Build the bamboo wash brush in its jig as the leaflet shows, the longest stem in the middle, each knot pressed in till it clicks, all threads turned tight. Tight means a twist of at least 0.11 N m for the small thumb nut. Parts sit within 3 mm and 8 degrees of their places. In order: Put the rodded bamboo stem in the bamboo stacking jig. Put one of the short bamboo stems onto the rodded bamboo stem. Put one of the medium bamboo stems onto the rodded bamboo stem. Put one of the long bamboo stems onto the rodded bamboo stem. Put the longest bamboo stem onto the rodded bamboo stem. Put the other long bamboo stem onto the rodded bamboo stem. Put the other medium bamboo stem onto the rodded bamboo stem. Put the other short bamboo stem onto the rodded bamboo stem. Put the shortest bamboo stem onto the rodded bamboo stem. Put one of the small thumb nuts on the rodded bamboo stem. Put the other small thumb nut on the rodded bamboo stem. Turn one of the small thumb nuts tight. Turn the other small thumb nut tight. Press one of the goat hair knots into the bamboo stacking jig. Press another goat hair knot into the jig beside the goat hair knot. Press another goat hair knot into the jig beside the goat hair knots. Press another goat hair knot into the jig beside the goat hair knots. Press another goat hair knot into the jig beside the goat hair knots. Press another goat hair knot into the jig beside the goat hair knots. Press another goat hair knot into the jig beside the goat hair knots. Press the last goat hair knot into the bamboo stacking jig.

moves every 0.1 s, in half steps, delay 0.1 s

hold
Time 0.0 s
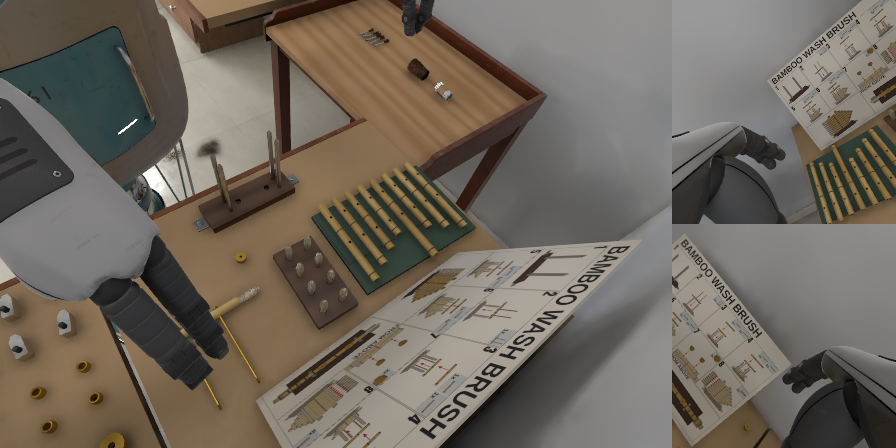C557 R470562273500600500576500435096t515488623i524605624m506606625e391540257 L516568382500600500425500566096t515512623i523394624m506394625e497559460

hold
Li501500500
Li502500500m501500500
Li502500500m502500500
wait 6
Ri501500500
Ri502500500m501500500
Rm502500500
Rm502500500
hold
Ri501500500
hold
hold
B501504497
B503515490
B506530480
B510543472
B512552466
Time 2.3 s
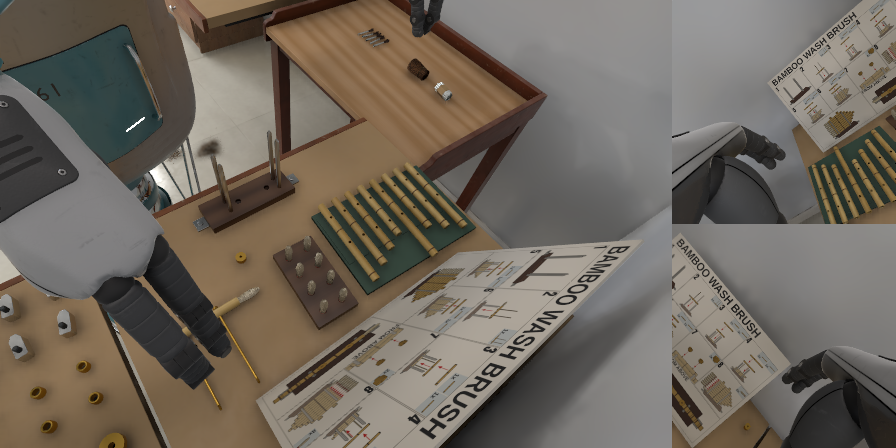C557 R472562274500600500573500431096t515488623i524605624m506606625e394540264 L522568381500600500427500569096t515512623i523394624m506394625e511559460

B513555463
B513554463
B512548467
B509539474
B506527482
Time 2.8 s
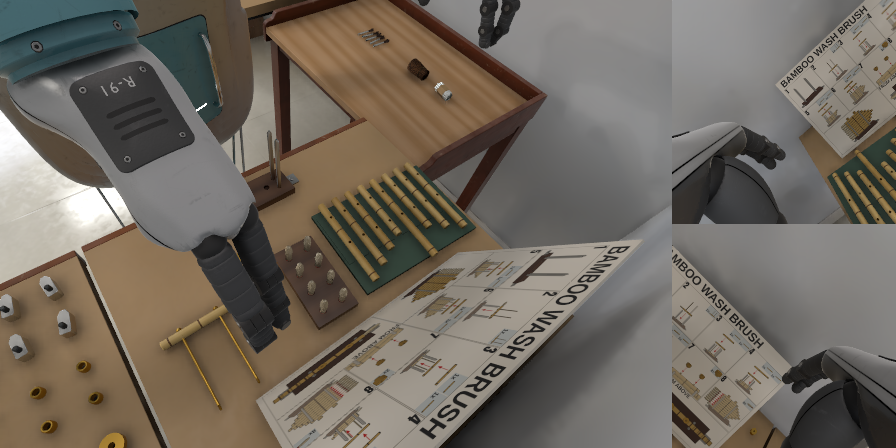C557 R483562280500600500563500422096t515488623i524605624m506606625e402540280 L547568380500600500437500578096t515512623i523394624m506394625e544559459

B502512491
hold
hold
hold
hold
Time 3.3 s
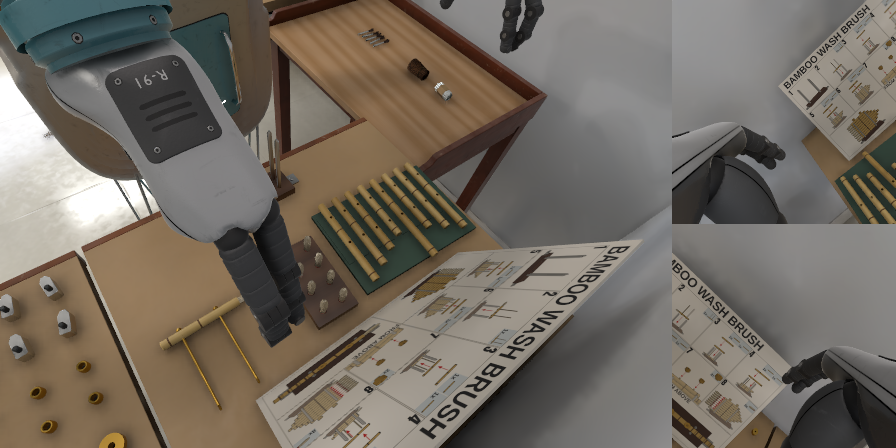C557 R483562280500600500561500421096t515488623i524605624m506606625e403540281 L549568378500600500439500579096t515512623i523394624m506394625e547559458

hold
hold
hold
L496504495500504500500
L484514482504520502500
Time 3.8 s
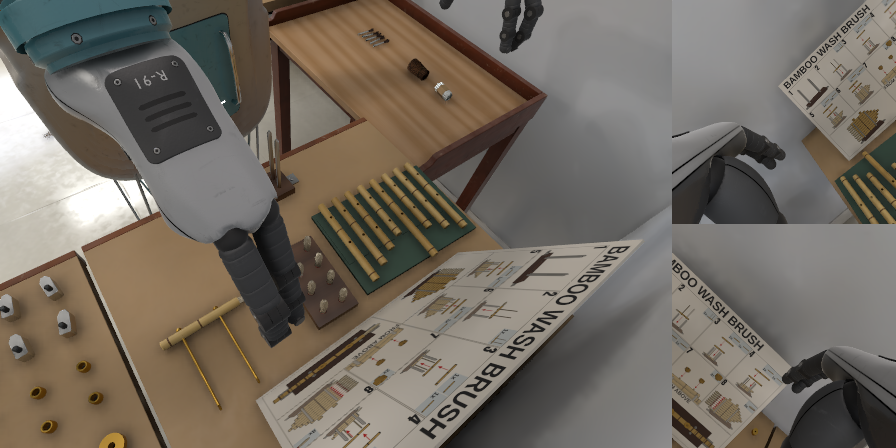C557 R484562281500600500561500421096t515488623i524605624m506606625e403540281 L550568379500600500439500579096t515512623i523394624m506394625e548559458

L461528461508542501500
L440540442510562503500
L422548431507578502500
L406550430504590502500
L397546435500592503500e510556406
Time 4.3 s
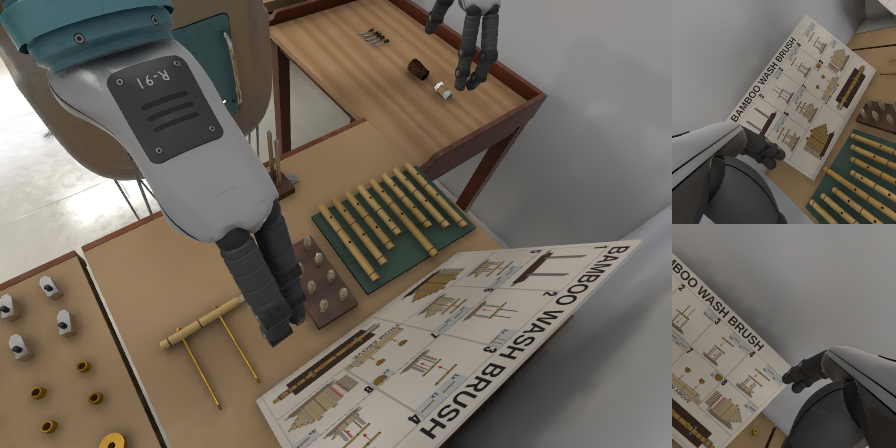C557 R484562281500600500561500421096t515488623i524605624m506606625e403540281 L535578365501600506487494599096t515512623i523394624m506394625e553568441

L397538445495586504500e502556412
L411528457492572506500e495546426
L431518471491554504500e493534448
L458512484494532505500
L482504493497512502500
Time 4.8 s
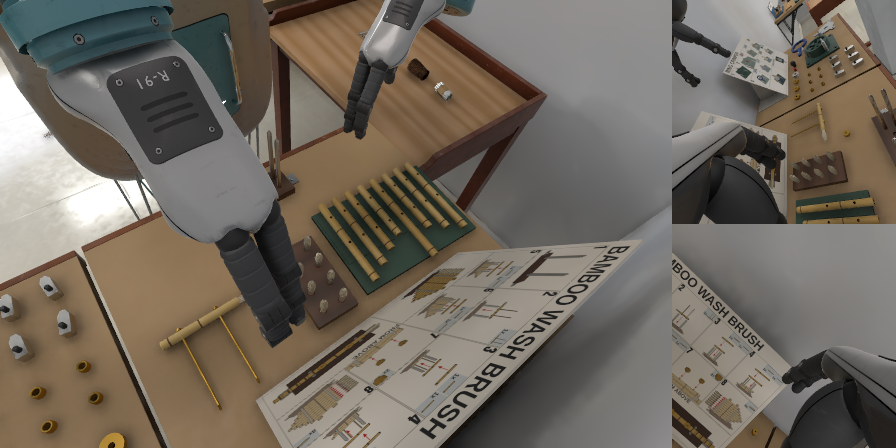C557 R484562281500600500561500421096t515488623i524605624m506606625e403541281 L513586353501600501551499586096t515512623i523394624m506394625e552579424

hold
L501500502500500500500
hold
R498506501t500502501i500494501m500497500 Lt500498501i500506501m500503500
R491532512t500508501i500489501m500492500 Lt500492501i500511501m500508500
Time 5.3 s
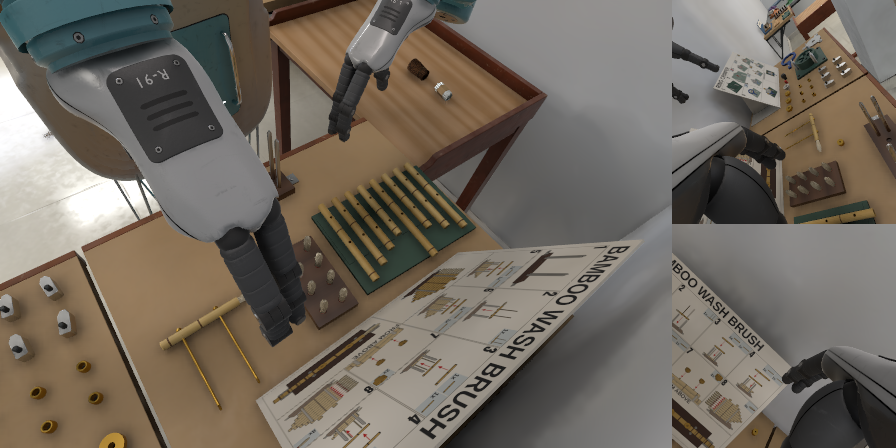C557 R484562281500600500561500421096t515488623i524605624m506606625e403541281 L512586352500600500553500585096t515512623i523395624m506394625e552579423

R479562523t500512501i500486500m500488500 Lt500488501i501514500m500512500
R473584530t500513501i500488500m500488500 Lt500487501i501512500m500512500
R471596534i500488500m500488500 Li500512500m500512500
R470602537i500487500m500488500e473548490 Li500513500m500512500
R472604536t500503498i500488500m500488500e474548492 Lt500497498i500512500m500512500
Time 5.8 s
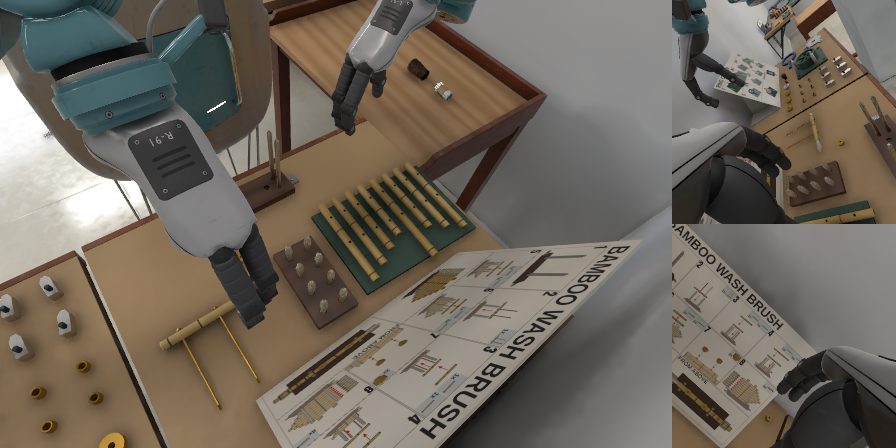C557 R477581288500600500561500421068t515504626i524584625m506589625e396552278 L512586352500600500553500585068t515496626i524416625m506411625e552579424

R472606533t500508499i500488500m500488500e478552494 Lt500492499i500512500m500512500
R475608531t500510500i500490500m500488500e482556496 Lt500490500i500505500m500512500
R477608527t500511500i500495500m500488500e486556501 Lt500489500i500504500m500505500
R477608527t500511500i500497500m500495500e488558504 Lt500489500m500505500
R477608527t500511500i500498500m500496500e489560506 Lt500501500i500501500m500501500
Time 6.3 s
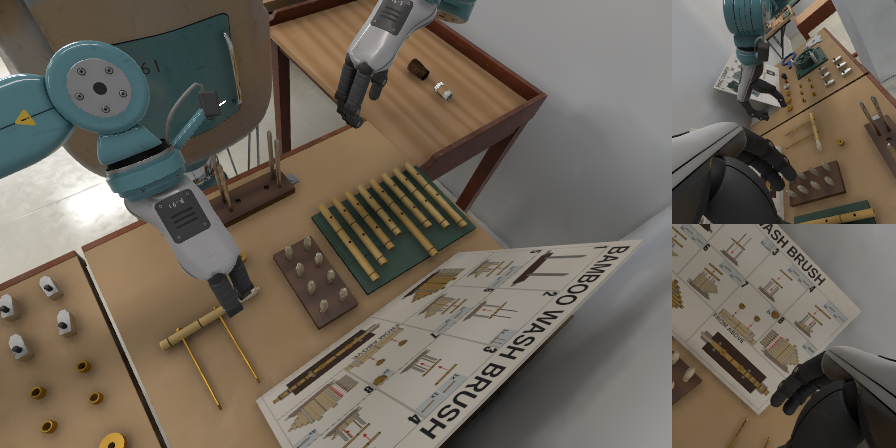C557 R470610296500600500561500421039t515515625i524569625m506570625e392567277 L512586352500600500553500585042t515485625i524429625m506427625e552579424

R479606525t500500499e490558507 Lt500497499i500503499m500505499
R481592522t500503499i500496499m500496499 Lt500498500i500501500m500501500
R484572519t500504500i499500500m500499500 Lt500495500
R491540512t500504500i500501500 Lt500495500
R498514504t500504500m500501500 Lt500495500i500502500m500502500
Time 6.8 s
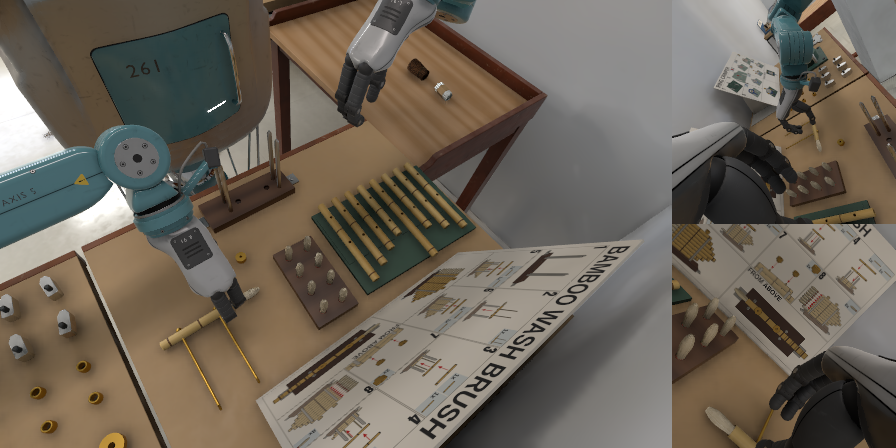C557 R465634302500600500561500421028t515524624i523566625m506566625e390579280 L512586352500600500553500585034t515480624i524430625m506430625e552579424

Rt500503500i500498500m500499500 L500500500t500498500i500499500m501500500
Rt500501500i500500501m500501500 Li500499500
R500502500t500502500i500499500m500499500
R503518498t499500500i500501500m500501500 Lm500499500
R505536496
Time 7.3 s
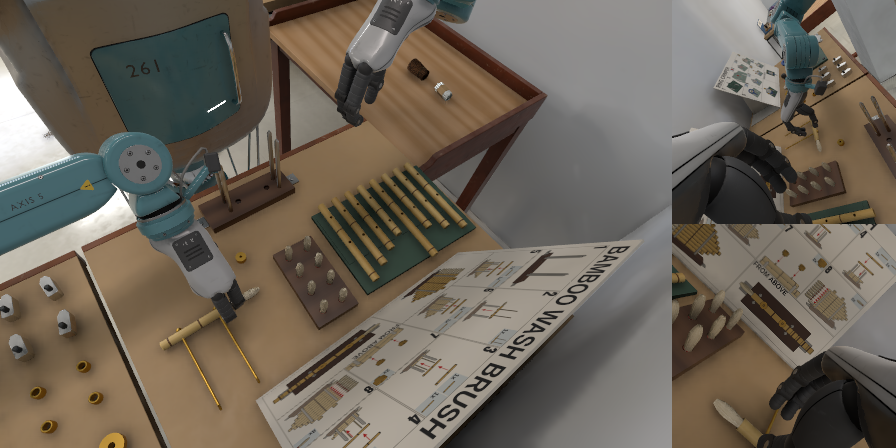C557 R466636302500600500561500421025t515527624i524566625m506567625e390580280 L512586352500600500553500585032t516477624i524430625m507430625e552579424

R503540498
R503532500
R503528500
R500526500e502506503
R500516500
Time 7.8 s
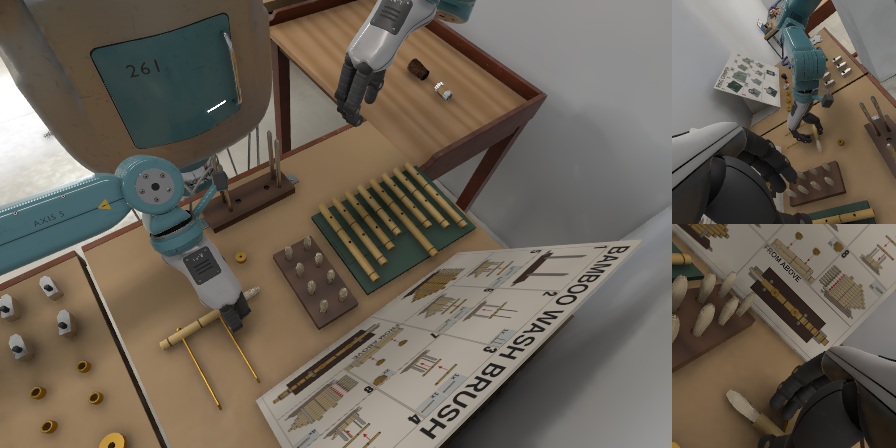C557 R466645302500600500561500421026t515527624i524567626m506567625e390584281 L512586352500600500553500585032t516477624i524430625m507430625e552579424

R500504500
hold
Rt500502500i500497500m500497500
R500500500t500504500i500495500m500495500
Ri500494500m500495500
Rt500504500i500494500m500495500
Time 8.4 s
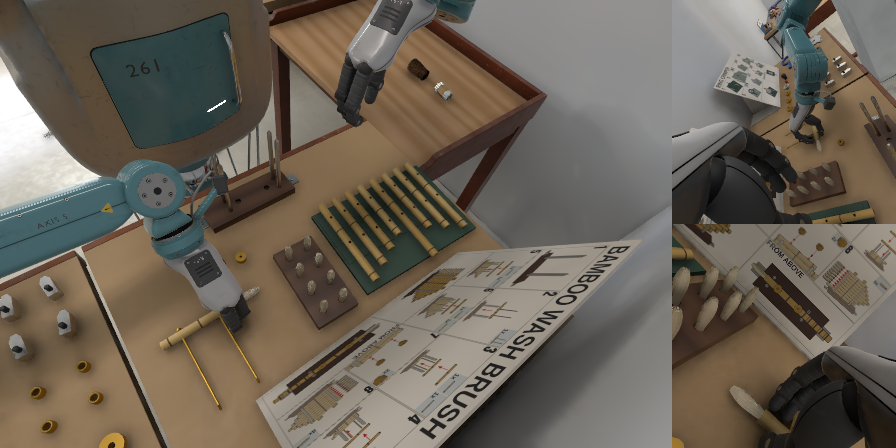C557 R466645301500600500561500421018t515530624i524563626m506563625e390584281 L512586352500600500553500585032t516477624i524430625m507430625e552579424

Rt500503500i500494500m500495500
Rt500503500i500494500m500495500
Rt500504501i500494500m500495500
Rt500499500i500498499m500499500
Rt501505498i499497498m500498498
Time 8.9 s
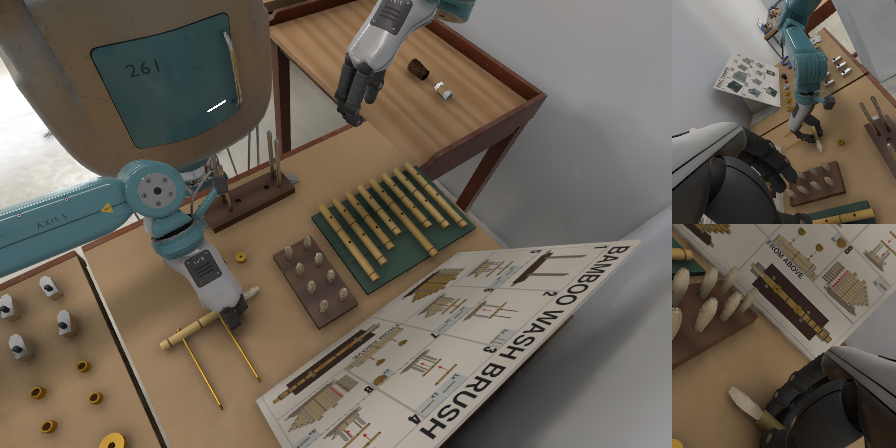C557 R466645301500600500561500421012t515531625i524557626m506558626e390584281 L512586352500600500553500585032t516477624i524430625m507430625e552579424

Rt501511496i499495497m500496497
Rt502515495i499494498m500495497
Rt502513496
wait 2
R500474500500498500500 L494510475494502509500
R500448500501494494500 L488522447487506520500
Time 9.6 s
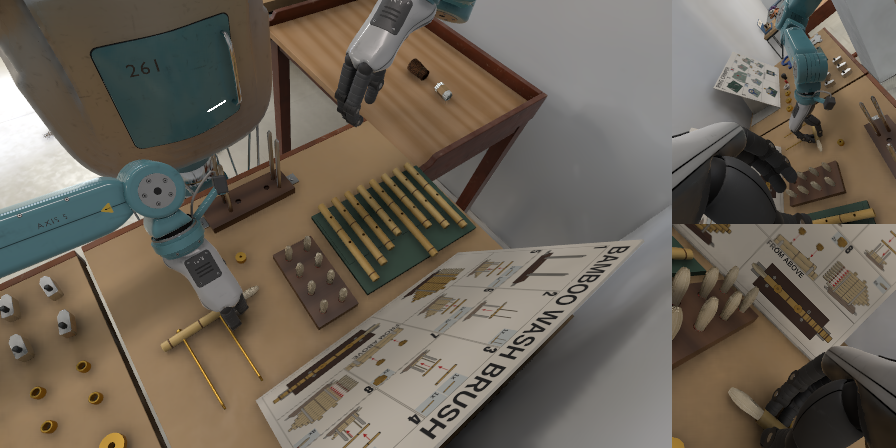C557 R466644302500600500562500421009t515533624i524556625m507558625e390583281 L511587351498600498554503584032t516477624i524430625m507430625e552580423

R500446497502480483500 L485530429485508526500
R501460494504464475500 L483530423483508528500
R501476494505454466500 L482532422481506529500
R501488494504450462500e400484509 L483534420481506529500
R499494496506448461500e409484515 L483534420481508529500
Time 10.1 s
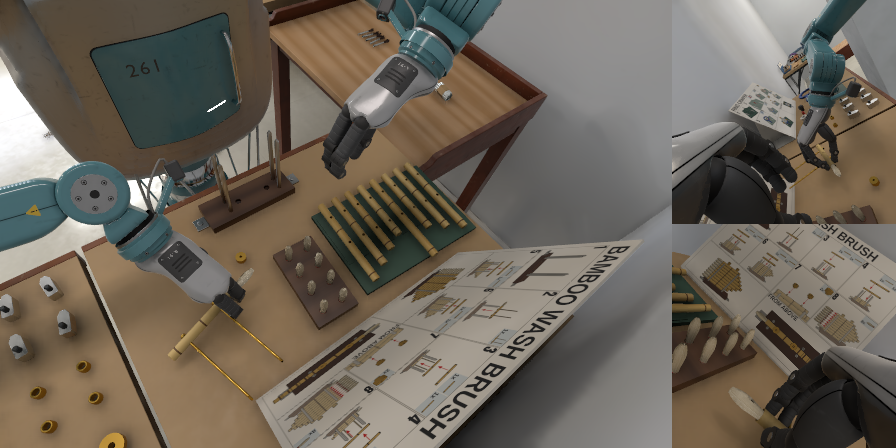C557 R467634301523597507582485445009t515533624i524557626m507558625e371578280 L506595330472595484555530578032t516477624i524430625m507429625e546593414

R500494493506448461500 L483534420481508529500
R500496493506448461500 L483534420481506529500
R500496493506448461500 L483532423481506529500
R503496490505448459500 L486530431483506525500
R503496490505448459500 L487526442487506520500
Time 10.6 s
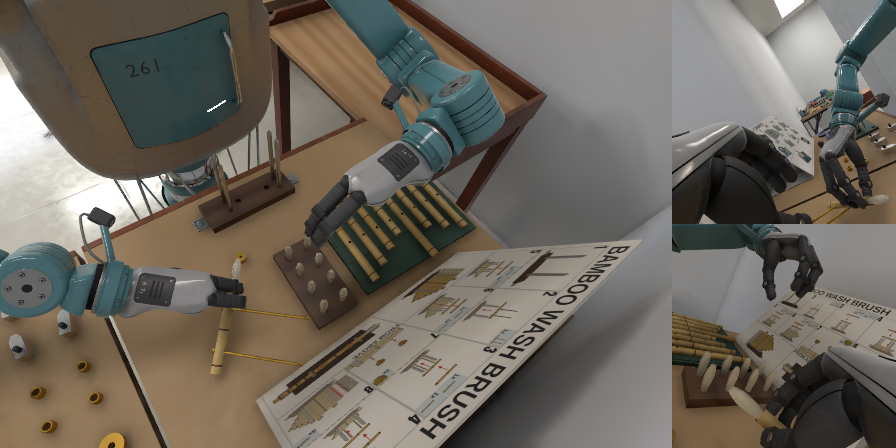C557 R469632300547583529588455485009t515533624i524557626m507558625e360575282 L501603308447580473549555567032t516477624i524430625m507429625e534604401

R504496492506448461500 L492514466491502512500
R504496492507448462500 L497504490
R504496495507448462500
R505496496505450464500
R505496496505458469500
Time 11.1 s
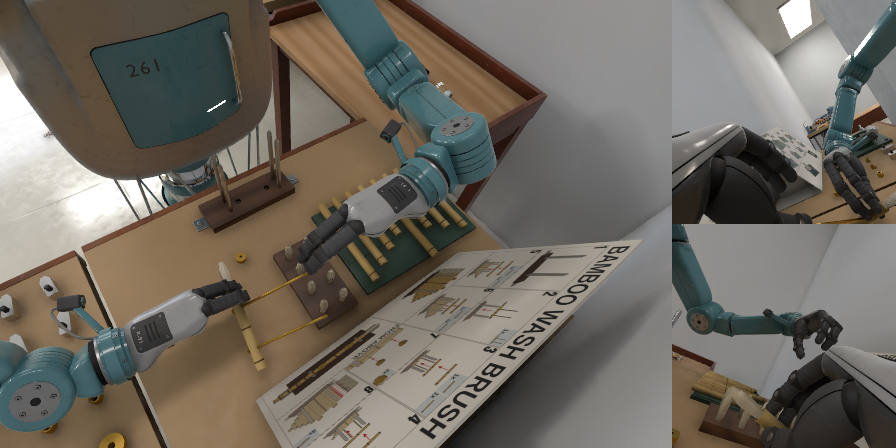C557 R470631299552563558566427520009t515533624i524557626m507558625e375580280 L500605304443576470547560564032t516477624i524430625m507429625e531606398

R503496498503470478500
R500498500502484489500
hold
R500500500
hold
L499502498
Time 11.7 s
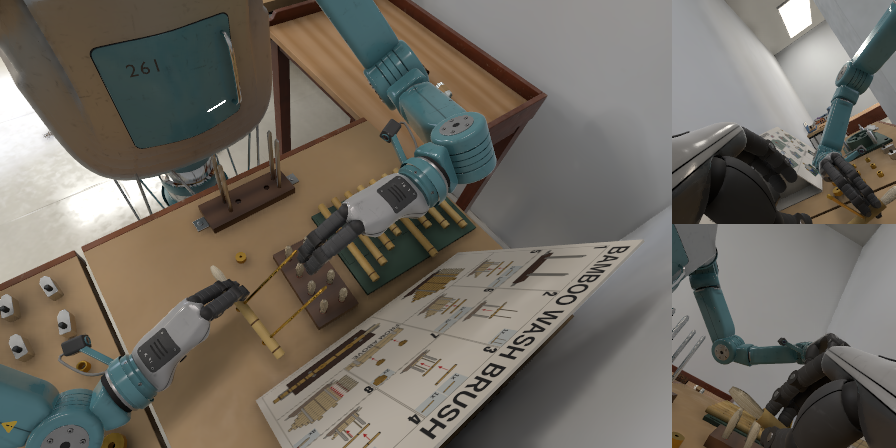C557 R470630299549557566555421527009t515533624i524557626m507558625e383583281 L500605304443576470547560564032t516477624i524430625m507429625e531606398

L492516499495500504500
L482534499492498506500
L472546493492498506500
L465548486495500504500
L459552478
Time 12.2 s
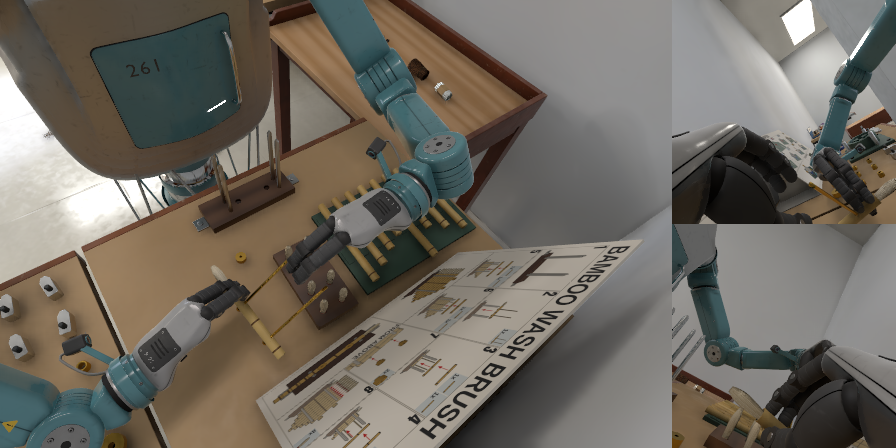C557 R470630299549557566555421527009t515533624i524557626m507558625e383583281 L494613302440573466544565561032t516477624i524430625m507429625e526612399

L457554475
L455554476
L456552478
L462546479
L467540482
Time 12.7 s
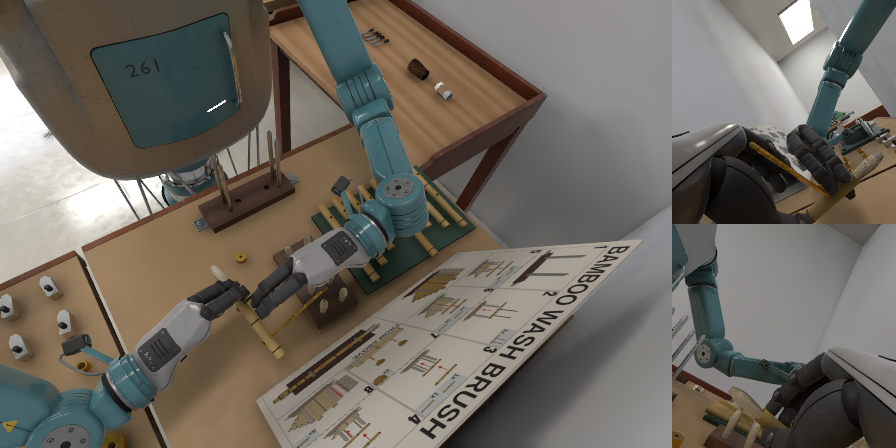C557 R470630299549557566555421527009t515533624i524557626m507558625e382583281 L483627296440573466544565561032t516477624i524430625m507429625e517617394

L475530486
L480522490
L488512494
L496506498
hold
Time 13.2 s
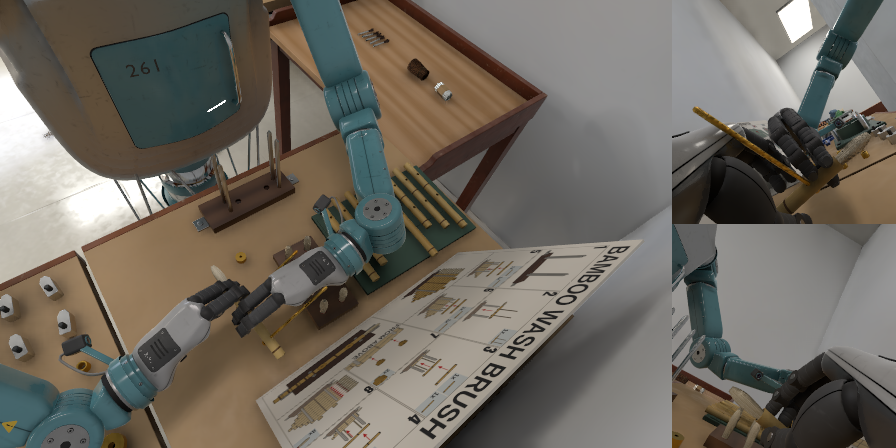C557 R470630299549557566555421527009t515533624i524557626m507558625e382583281 L479632293440573466544565562032t516477624i524430625m507429625e513618392

hold
Lt500497500i500503500m500503500
Lt500495500i500505500m500505500
Li500505500m500505500
Lt499496500i500505500m500505500
Lt499496500i500505500m500505500
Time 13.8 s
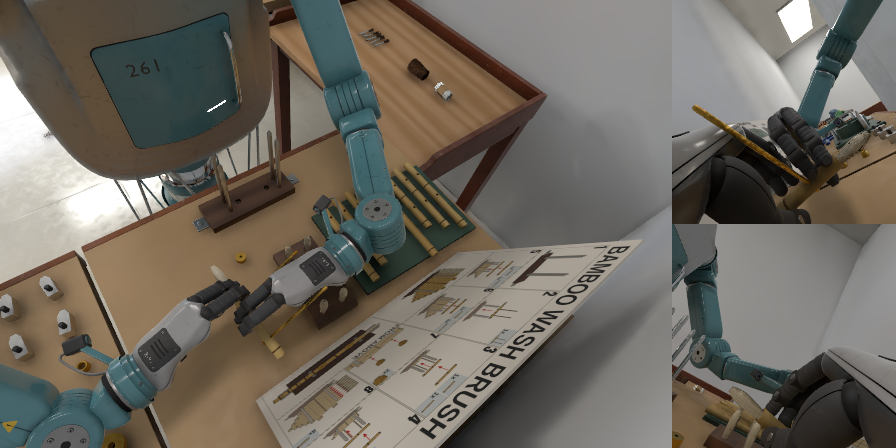C557 R470630299549557566555421527009t515533624i524557626m507558625e382583281 L479632293440573466544565562021t515472624i524435625m507435625e513618392

Lt500496500i500505500m500505500
Lt500496500i500505500m500505500
Lt500496500i500505500m500505500
Lt500496500i500506500m500505500
Ri498493497m499495498 Lt500497499i499502499m500501499
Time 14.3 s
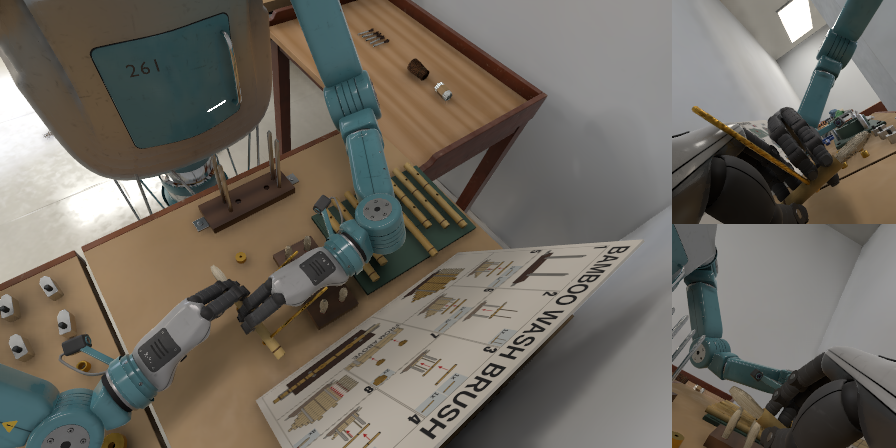C557 R470630299549557566555421527009t516533624i524557626m507558625e382583281 L479632293440573466544565562011t515468625i524442626m507442626e513618392

Lt501492497i499503498m499503498
Lt501487495i498505497m499504497
L500500500498500501500t501486496i499506498m499506498
Lt501487496
Lm500506497
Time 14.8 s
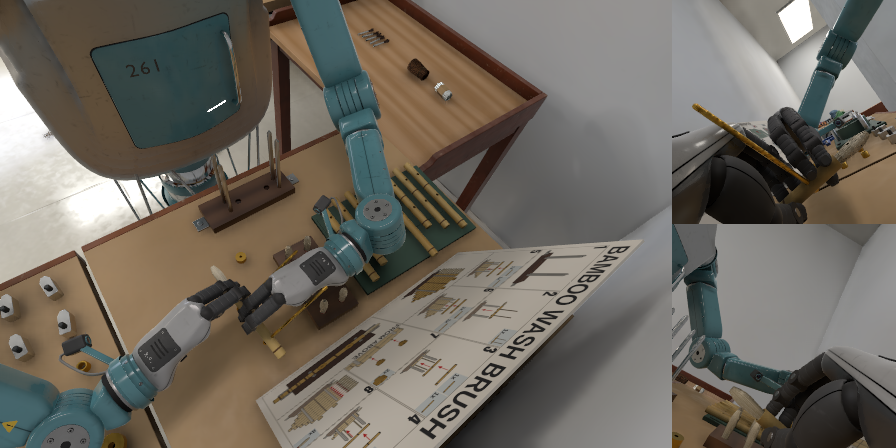C557 R470630299549557566555421527009t515533624i524557625m506557625e383583281 L479632293440572465544566561009t515466624i524442625m506442626e513618393

hold
hold
Rt501506498i499497499m500498499
Rt501500500i500500501m500499500
Rt500499500i500501500m500501500
Rt500499500i500501500m500502500
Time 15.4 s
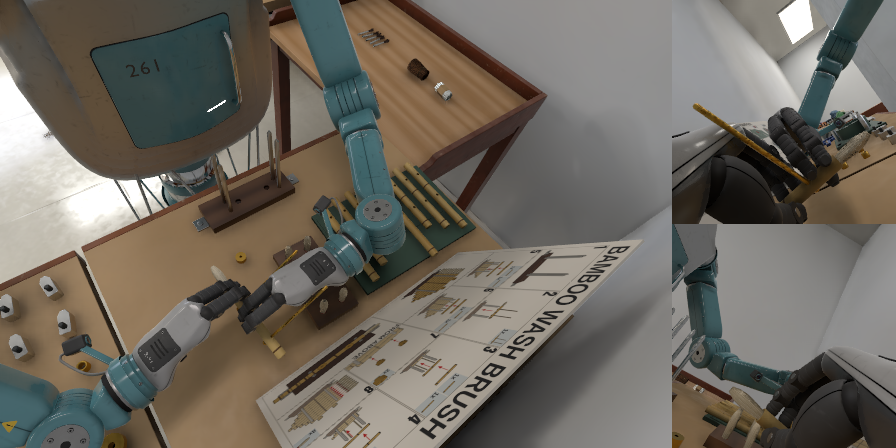C557 R470630299549557566555421527011t515532624i524558626m506558625e382583281 L479632293440572465544566561009t515466624i524442625m507442625e513618392

Rt500498500i500502499m500502500
Rt500497500i500503500m500503500
Rt500493500i500509500m500508500
Rt500495500
Rt500498500i500506500
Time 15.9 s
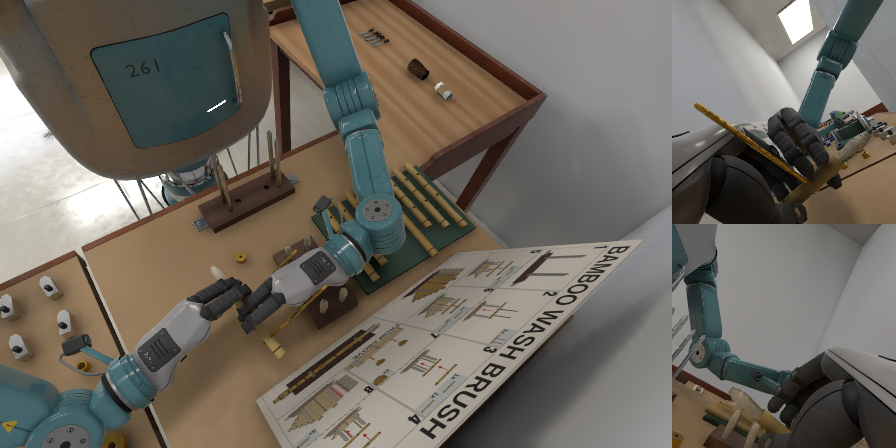C557 R470630299549557566555421527026t515525624i524566625m506566625e382583281 L479632293440572465544566561009t515466624i524442625m507442625e513618392

Rm500502500
R494492492
R483480478
R473470467500506503500
R469466468498516511500
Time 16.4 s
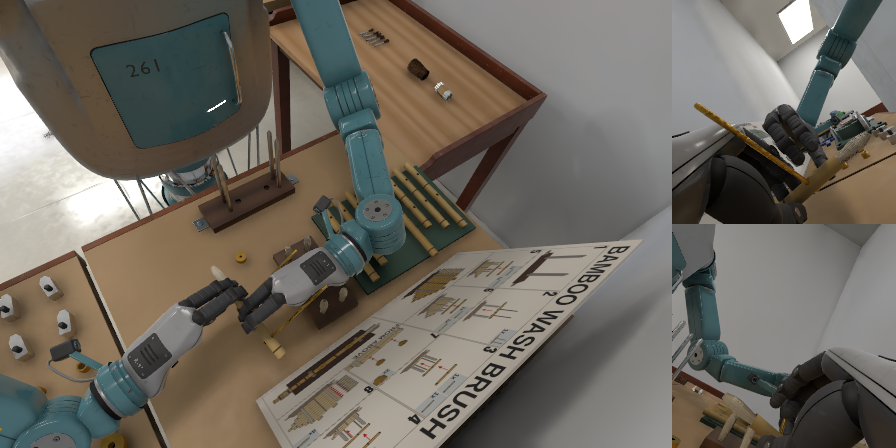C557 R467626295550557565556421526028t515525624i524568626m506568625e379580280 L479632293440572465544566561009t515466624i524442625m507442625e513618392

R468468481498530524500 L499488506499506496500
R472474499496546535500 L498466514497518490500
R476478511495556541500 L497450520495526486500
R478482511494554539500 L497450520496528488500
R483484510495548536500 L499454518496526488500
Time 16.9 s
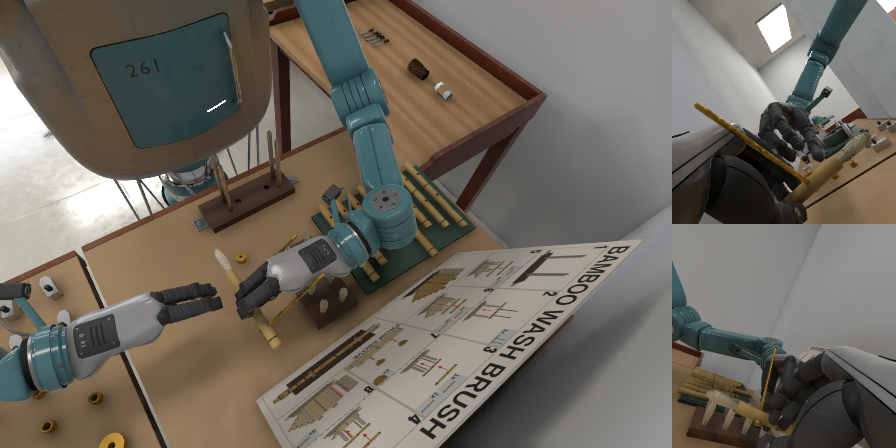C557 R460620293551576541583444501028t515525624i524568626m506568625e355566283 L478624297441576473558563551009t515466624i524442625m507442625e517613389

R487486510495546534500 L498456517496524488500
R489484508497546532500 L497458520496526488500
R488484507495544531500 L496462525495528486500
R486486505495544534500e519430496 L497466527495530486500
R485490506497540532500e526440498 L496468528495530486500
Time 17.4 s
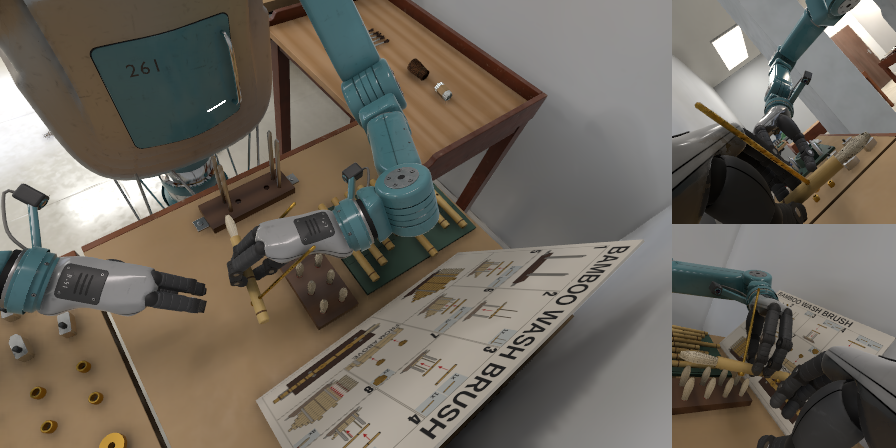C557 R456617294539590518588469465028t515526624i524568626m506568625e352549284 L478613303446582484576557531009t515466624i524442625m507442625e522605384

R482494506502518526500e523452501 L496478525496526488500
R481498502510498517500e506468505 L496488525496522491500
R480498500515488514500e489486508 L496492525496520491500
R481498502516486511500e490496507 L496492525497520490500
R484498502517486510500e494496505 L495492524498520491500
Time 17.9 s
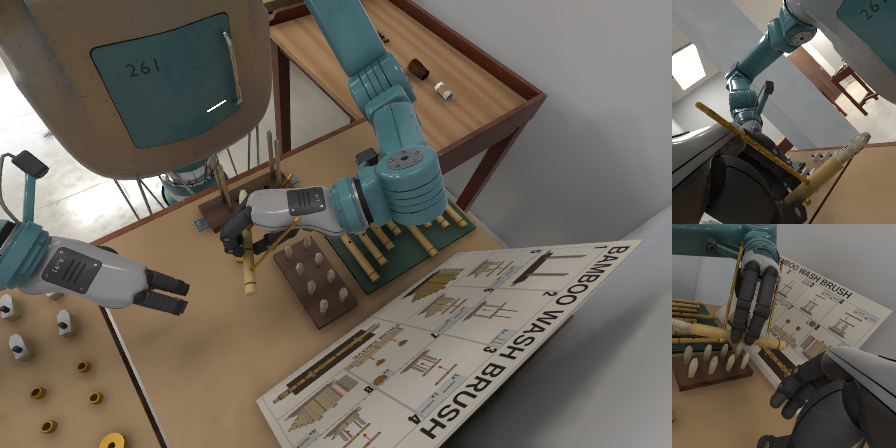C557 R450616296523594525592488462028t515526624i524568626m506568625e352542286 L477610311452587491586549512009t515466624i524442625m507442625e524601381

R486496501517484510500e497496502 L497492522497520492500
R487498502516482505500e493510500 L497496522496518491500
R490500503518478501500 L495496521498518491500e509484496
R487502502518478501500 L497496520498516491500e512480496
R487502502518478501500e492544496 L497496520497516492500e512480499
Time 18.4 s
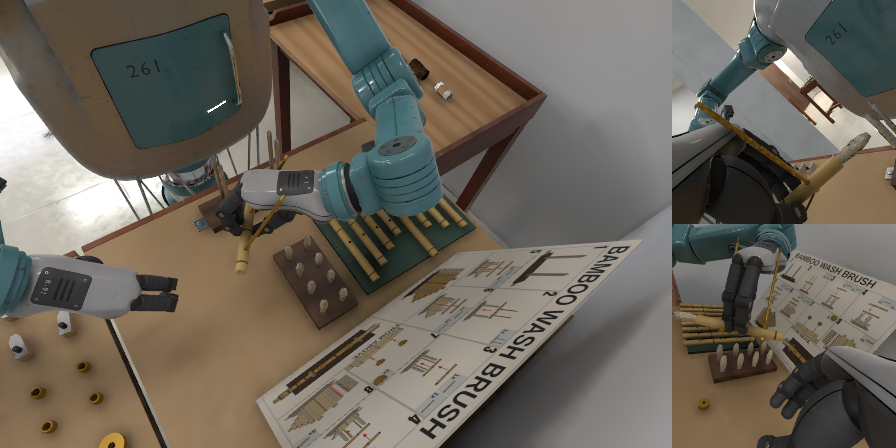C557 R446616296512590543597498477028t515526624i524568626m506568625e350547286 L476609317458591496591542496009t515466624i524442625m507442625e525597380

R488500504518478501500e499538496 L498494521497516492500e510482497
R487502502518478501500 L497496520498516494500e512482496
R486502501518476501500 L495496521497518492500i498507497m500505498e512480496
R480504503530460503500e534532482 L493492540494532485500e514470492
R470506507542446503500e557550473 L489486563492548476500e516458488
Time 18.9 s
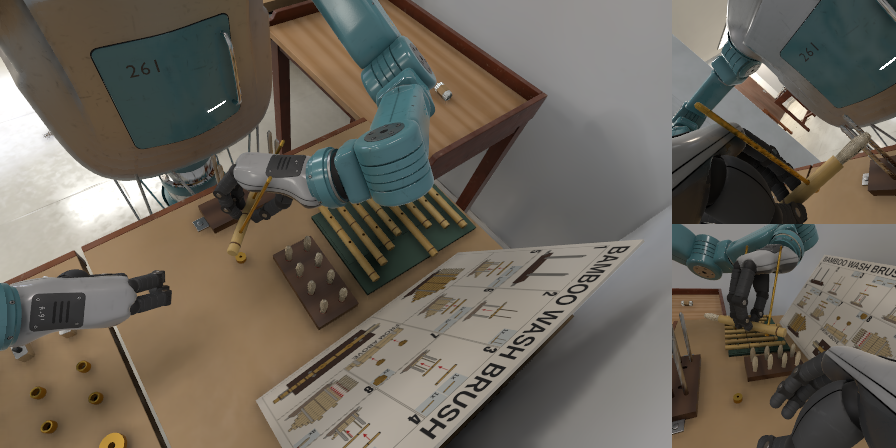C557 R441616298497579561600502503028t515526624i524568626m506568625e354555283 L475607324466594500591533476009t515466624i523442625m507442625e529592379

R475504506541450502500e558546477 L488484574491556472500e515452486
R482502503528466501500e544534485 L487486577490560473500e511448484
R491502504513482500500 L487486577490560473500e514438485
R495502504 L487488577490556473500e515426486
L489498573493544478500e515438494
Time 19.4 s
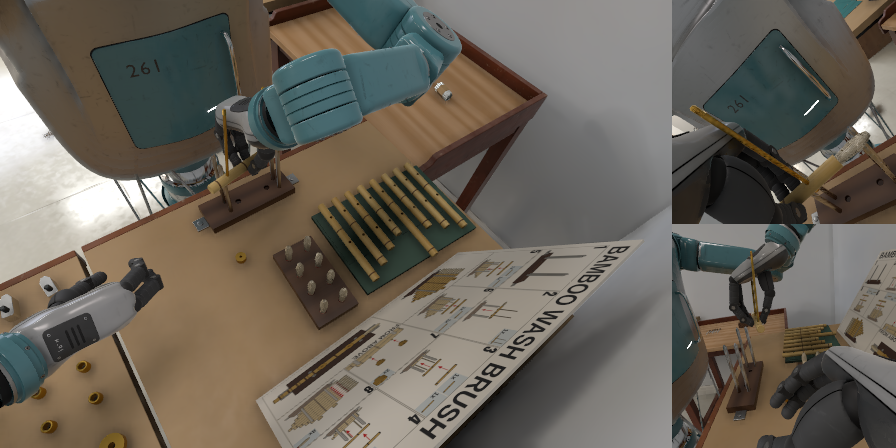C557 R436616299478564573595499530028t515526624i524568626m506568625e363563280 L472604346495600501569504427009t515466624i523442625m507442625e533576375

L490510564496530485500e511470502
L492520553500518493500e509500508
L495522544
L497516527
hold
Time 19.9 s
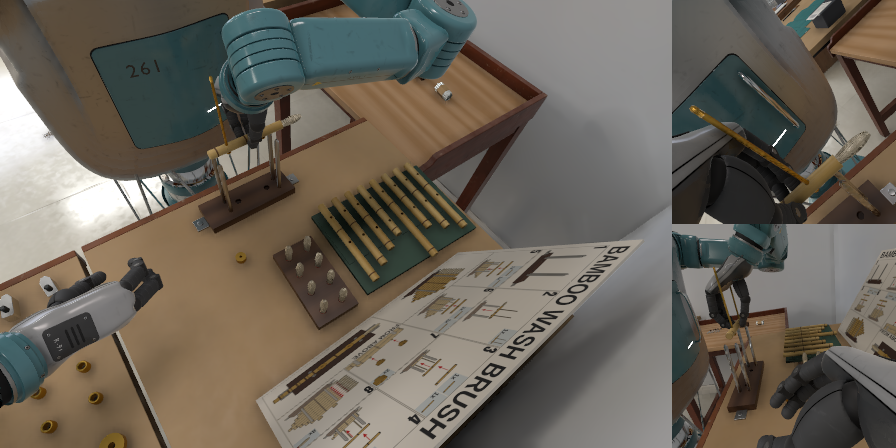C557 R436616299478565573596500530028t515526624i524568626m506568625e363563280 L470608357500600500560500420009t515466624i523442625m507442625e535574377

hold
hold
hold
L498504501498500501500
L497508502
L497510502i499506498
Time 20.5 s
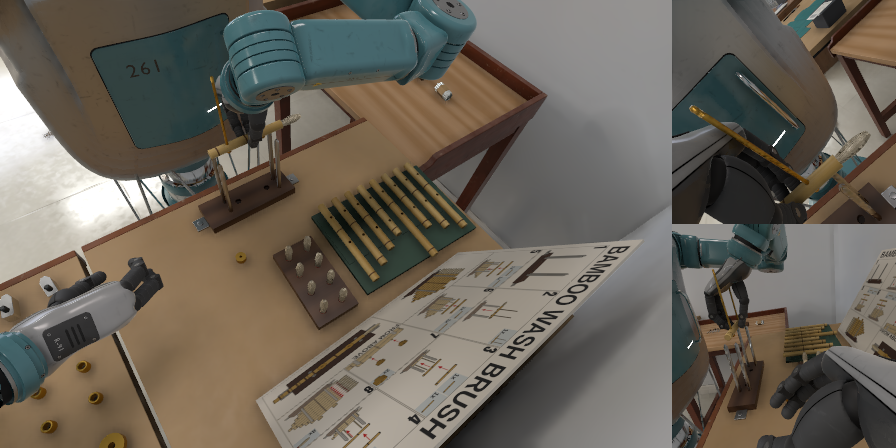C557 R436616299478565573596500530028t515526624i524568626m506568625e363563280 L470609357500600500560500420009t515466624i523442625m507442625e536575378

L498512501
L500524500
L500538500
L500552500
L500562500
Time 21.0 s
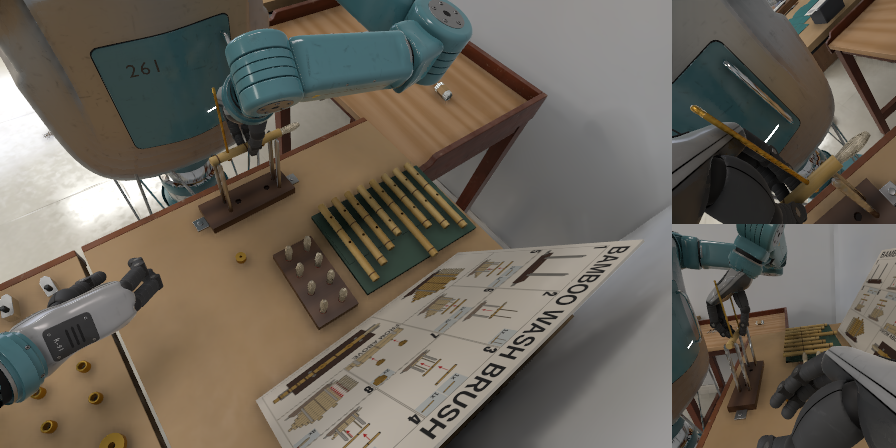C557 R436616299478565573596500530028t515526624i524568626m506568625e363563280 L470616357500600500560500420009t515466624i523442625m507442625e535580379

L500572500
L501576502
L500574500e495530514
L500568500e494524509
L500552500
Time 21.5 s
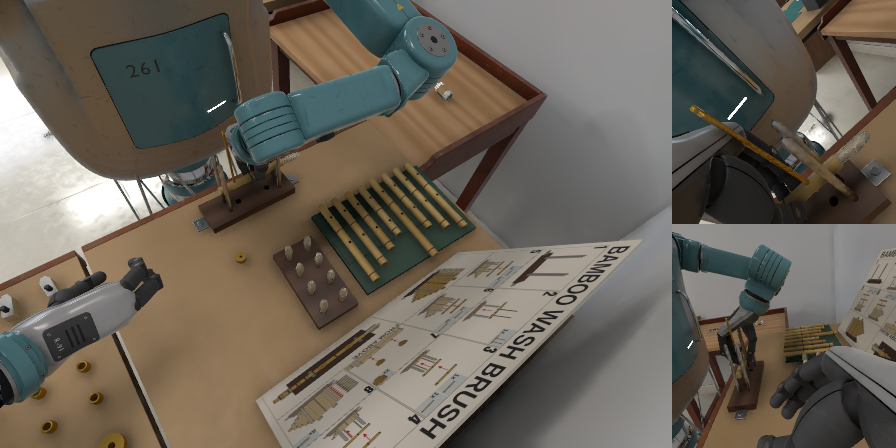C557 R436616299478565573596500530028t515526624i524568626m506568625e363563280 L470635357500600500560500420009t515466624i523442625m507442625e533589382

L500534500
L500516500
hold
hold
Lt500494498i500503499m499503499
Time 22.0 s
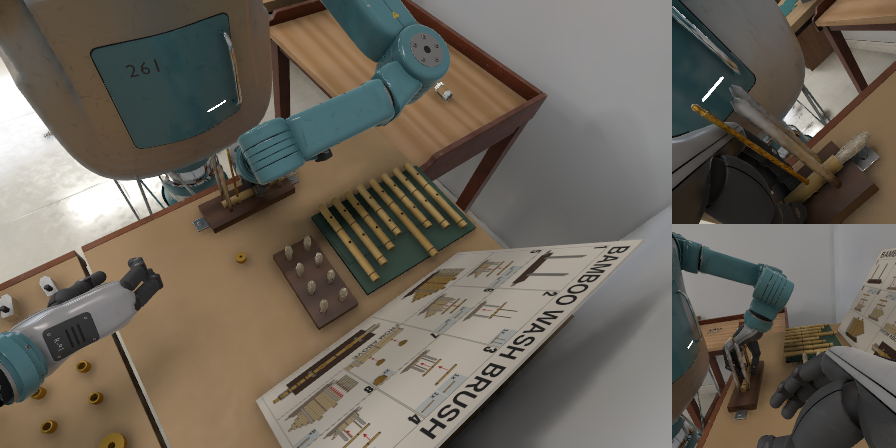C557 R436616299478565573596500530028t515526624i524568626m506568625e363563280 L470641357500600500560500420010t515467624i524442625m507442625e533591383

Lt501500500i500501500m500501500
Lt500501500i500499500m500499500
Lt500501500i500498500m500498500
L500502500t500502500i500497500m500497500
Lt500503500i500497500m500497500
Lt500506500i500494500m500493500
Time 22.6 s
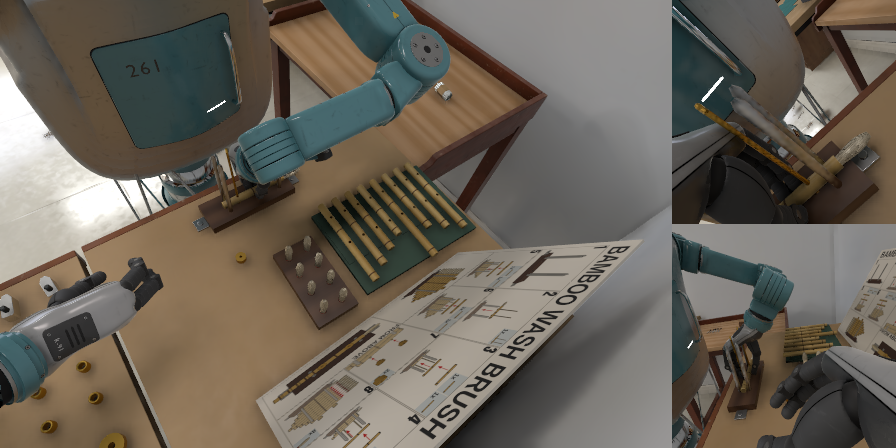C557 R436616299478565573596500530028t515526624i524568626m506568625e363563280 L470641357500600500560500420015t515469624i524439625m507439625e533591383

Lt500507500i500493500m500492500
Lt500506500i500494500m500493500
Lt500504500i500496500
L500484500t500498500i500499500m499500500
L500456500t501492499i500503500m499504499
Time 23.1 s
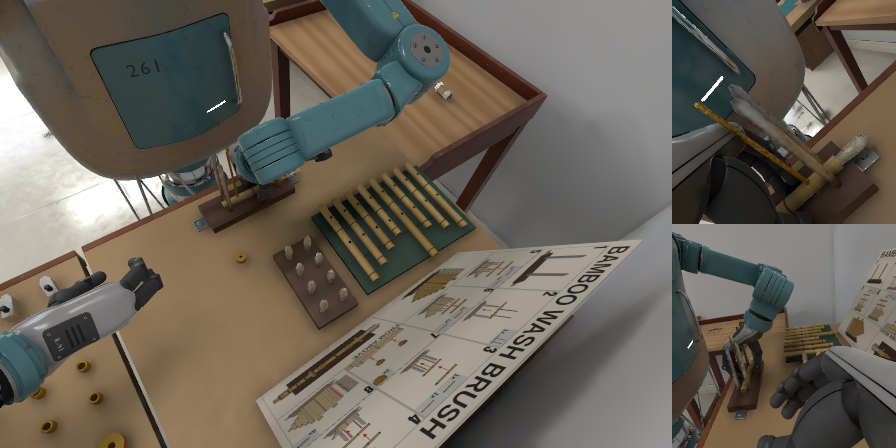C557 R436616299478565573596500530028t515526624i524568626m506568625e363563280 L470640357500600500560500420028t515475624i523432625m507431625e533590383

L500428500t501487497i500506499m500507498
L500410500t501488497i500506499
L500402500t499505502i500498501m500498502
L500400500t499504502i500499501m500498502e507446482
L500408500t499506502i500499501e505448484
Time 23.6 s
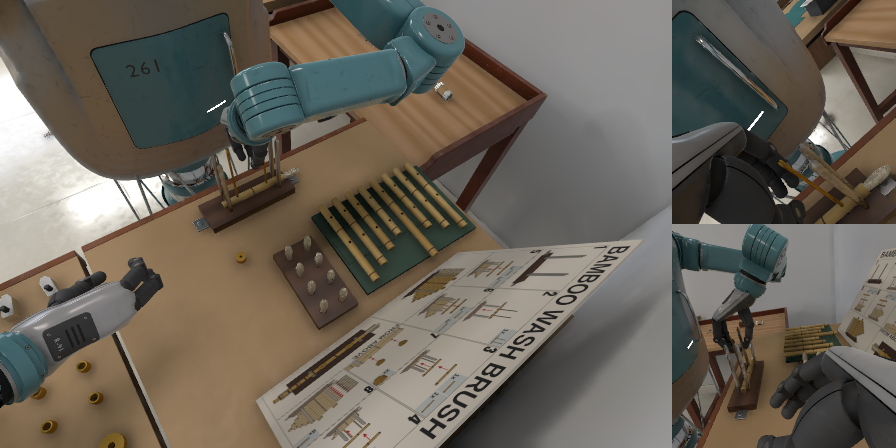C557 R436616299478565573596500530028t515526624i524568626m506568625e363563280 L470617357500600499560500420018t515468624i524435625m506435625e535579379

L501424502m500501500e503458488
L500450500
L500478500
hold
hold
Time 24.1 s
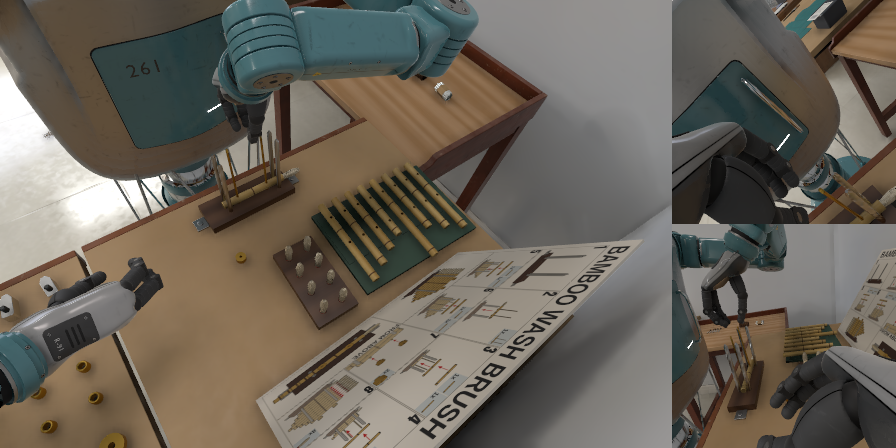C557 R436616299478565573596500530028t515526624i524568626m506568625e363563280 L470605358500600500560500420019t515470624i523436626m506436625e536573377

hold
hold
Lt500501500i500499500
Lt500507502i500491502m500505496
Lt500520503i498477503m499517482
